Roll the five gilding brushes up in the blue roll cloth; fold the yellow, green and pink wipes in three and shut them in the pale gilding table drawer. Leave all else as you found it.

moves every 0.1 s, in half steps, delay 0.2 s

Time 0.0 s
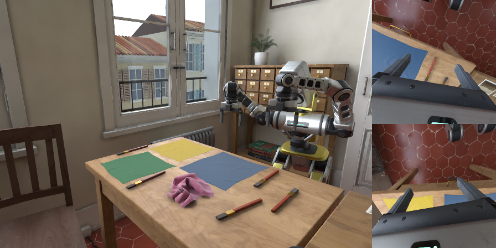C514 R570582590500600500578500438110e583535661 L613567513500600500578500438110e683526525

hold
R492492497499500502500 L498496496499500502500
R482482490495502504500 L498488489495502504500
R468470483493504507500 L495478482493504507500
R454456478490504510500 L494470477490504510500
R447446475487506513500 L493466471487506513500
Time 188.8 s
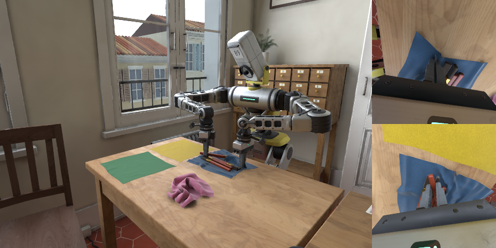C514 R529608536500600499531501595011e497547601 L570613509499600501429500430002e634551476

R498500489500484500500
R497500491500484500500
R498500492500484500500
R500500490501484498500e503490492
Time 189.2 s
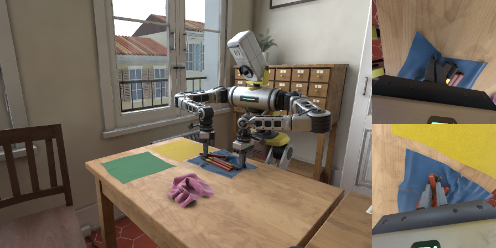C514 R528608534500600499521501598012e498547599 L570613509499600501429500430002e634551476

R500502490501484498500e504492491
R500502490502484501500e505498489
R500500490502484501500
R500500490500484500500
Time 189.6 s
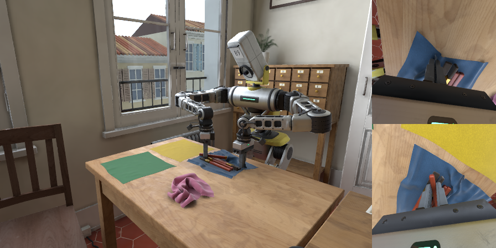C514 R528608531500600499511501599013e499546597 L570613509499600501429500430002e634551476

R500500490500484500500
R500502490500484500500
R500502490500484500500
R501500491501484498500
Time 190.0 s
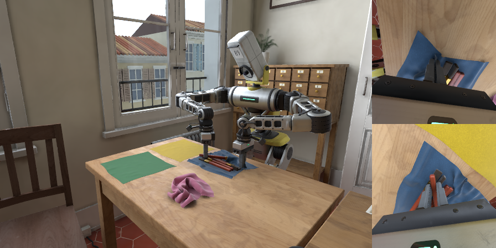C514 R528608529500600499501501600013e500546595 L570613509499600501429500430002e634551476

R501500491503484499494
R501502491502484501494
R501502491500482500494
R502502489500482500500
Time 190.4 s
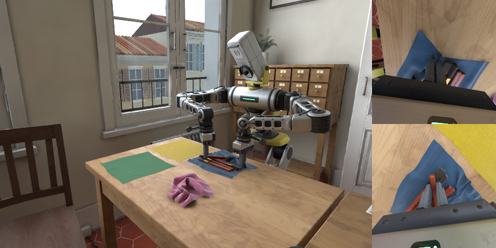C514 R528608526500600500491500600013e501546593 L570613509499600501429500430002e634551476

R502502489502484501500
R502500489502484501500
R501500491500484500500
R504502491500484500500
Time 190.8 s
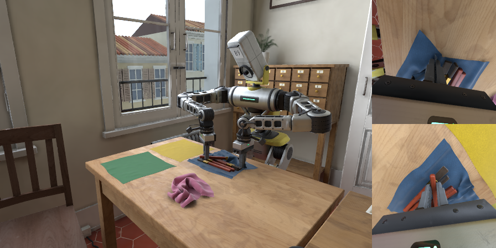C514 R528608524500600500480500598014e502546591 L570613509499600501429500430002e634551476

R504502491500482500500
R504502491502482501500
R504502491503484499500
R506502492501484498500
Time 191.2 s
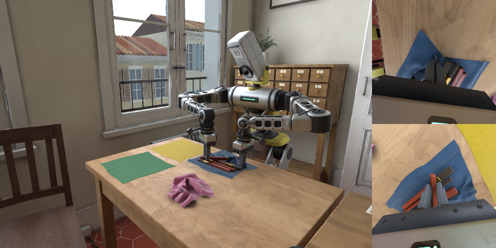C514 R529608521500600499470501595015e503546589 L570613509499600502429500430002e634551476

R506502492500484500500
R506500492502482501500
R506502492502482501500
R506502492500484500500
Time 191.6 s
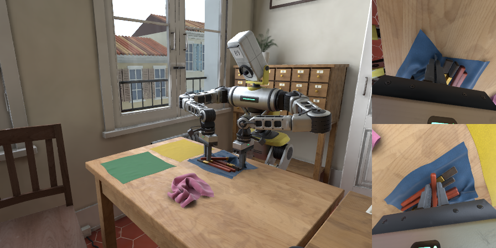C514 R530608519500600499461501592015e505546586 L570613509499600502429500430002e634551476

R505502493501484498500
R503502495503486499500
R501500498502492501500
hold
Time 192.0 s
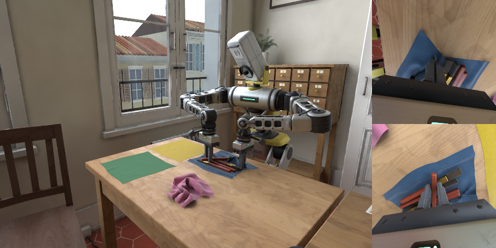C514 R531608517501600500453501588016e506547585 L570613509499600501429500430002e634551476

R501502503
hold
hold
hold
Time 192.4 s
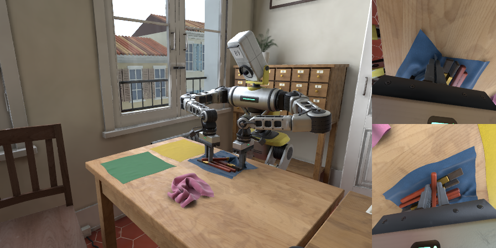C514 R531608517500600499452501588016e506547585 L570613509499600501429500430002e634551476

hold
hold
hold
hold
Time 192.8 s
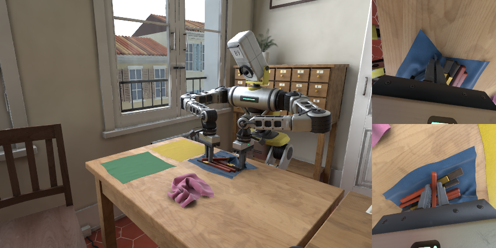C514 R531608517500600499452501588016e506547585 L570613509499600502429500430002e634551476

hold
hold
hold
hold
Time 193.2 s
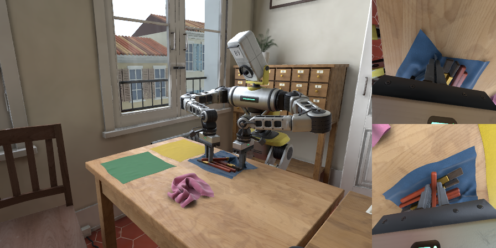C514 R531608517500600499452501588016e506547585 L570613509499600502429500430002e634551476

hold
hold
hold
hold
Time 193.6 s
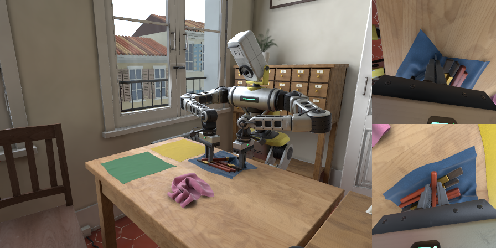C514 R531608517500600499452501588016e506547585 L570613509499600502429500430002e634551476

hold
hold
hold
hold
